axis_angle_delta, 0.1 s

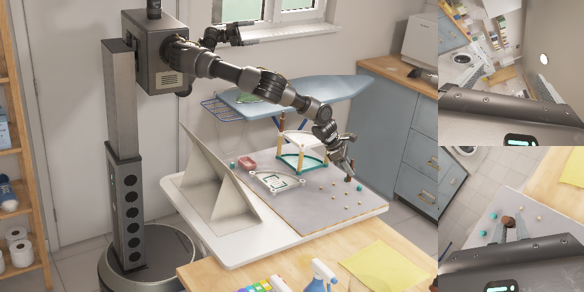R 589 -722 1032, 45 -43 -79, -70 -72 0, 19. L 521 -29 1398, 76 -62 20, -46 -29 84, 110. Base. Camera -623 -1908 2010, 41 77 -48, 89 -44 4

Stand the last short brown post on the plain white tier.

right position: -1.5 4.5 2.8; rotation: 0.78 0.61 -0.09 0.4; gripper: 0.0
left rotation: 0.41 0.87 0.27 0.1
base: 0.0 0.0 0.0
